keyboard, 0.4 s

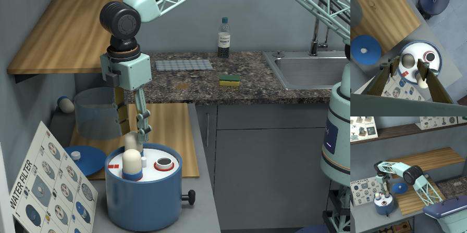R -118 711 1337, 7 100 7, 73 0 -68, 68. Camera 946, 0 45 90, 100 0 0

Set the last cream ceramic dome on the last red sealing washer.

> d69 r41 w33 i2 l3
